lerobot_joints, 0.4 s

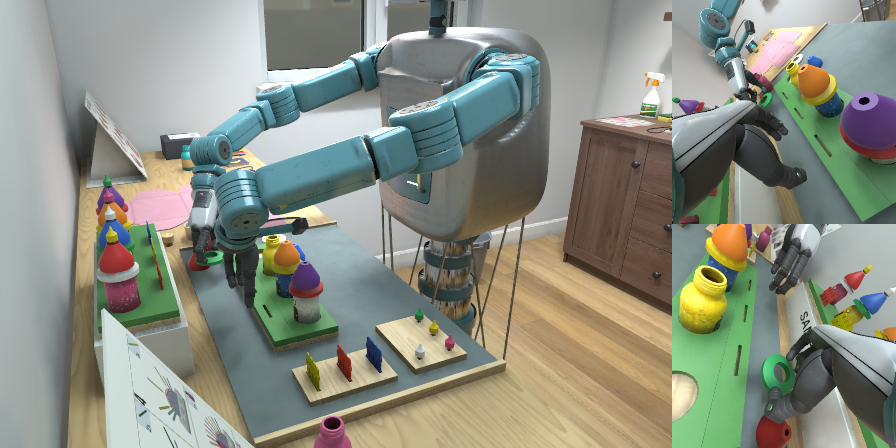R joints 80 9 -87 55 86 -44 -18, 606 17 58, 1 0 -100, 51 86 0, 31, tips 15 15 111, 15 78 111, 7 45 66. L joints 90 32 -101 48 135 -68 -88, 587 227 85, 0 0 -100, 0 100 0, 59, tips 15 -10 124, 21 -84 125, 4 -85 125. Torso joints 297. Base. Camera 753 1012 520, -37 -85 -37, -92 40 -1
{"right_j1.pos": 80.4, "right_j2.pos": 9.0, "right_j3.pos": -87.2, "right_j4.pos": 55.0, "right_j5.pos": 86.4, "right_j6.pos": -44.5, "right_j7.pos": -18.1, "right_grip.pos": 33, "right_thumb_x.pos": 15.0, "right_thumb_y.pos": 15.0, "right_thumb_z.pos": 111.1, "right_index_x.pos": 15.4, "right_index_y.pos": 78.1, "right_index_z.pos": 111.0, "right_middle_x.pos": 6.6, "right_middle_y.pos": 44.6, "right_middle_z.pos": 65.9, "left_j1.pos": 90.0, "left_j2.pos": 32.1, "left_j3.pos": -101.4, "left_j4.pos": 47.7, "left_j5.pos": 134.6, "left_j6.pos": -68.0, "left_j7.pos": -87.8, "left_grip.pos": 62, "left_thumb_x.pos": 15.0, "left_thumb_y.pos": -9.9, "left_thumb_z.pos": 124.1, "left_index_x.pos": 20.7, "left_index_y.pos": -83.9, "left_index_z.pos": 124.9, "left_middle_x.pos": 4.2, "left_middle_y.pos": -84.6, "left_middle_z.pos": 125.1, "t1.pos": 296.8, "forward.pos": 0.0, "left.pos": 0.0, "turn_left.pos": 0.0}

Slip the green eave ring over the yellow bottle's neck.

{"right_j1.pos": 86.8, "right_j2.pos": 13.8, "right_j3.pos": -90.8, "right_j4.pos": 78.1, "right_j5.pos": 76.4, "right_j6.pos": -47.4, "right_j7.pos": 7.2, "right_grip.pos": 17, "right_thumb_x.pos": 15.1, "right_thumb_y.pos": 20.0, "right_thumb_z.pos": 110.3, "right_index_x.pos": 16.4, "right_index_y.pos": 72.1, "right_index_z.pos": 109.0, "right_middle_x.pos": 6.6, "right_middle_y.pos": 44.8, "right_middle_z.pos": 63.2, "left_j1.pos": 89.9, "left_j2.pos": 32.0, "left_j3.pos": -101.4, "left_j4.pos": 47.6, "left_j5.pos": 134.6, "left_j6.pos": -68.0, "left_j7.pos": -87.8, "left_grip.pos": 62, "left_thumb_x.pos": 14.8, "left_thumb_y.pos": -9.5, "left_thumb_z.pos": 124.1, "left_index_x.pos": 20.7, "left_index_y.pos": -84.1, "left_index_z.pos": 124.9, "left_middle_x.pos": 4.1, "left_middle_y.pos": -84.4, "left_middle_z.pos": 125.0, "t1.pos": 297.0, "forward.pos": 0.0, "left.pos": 0.0, "turn_left.pos": 0.0}
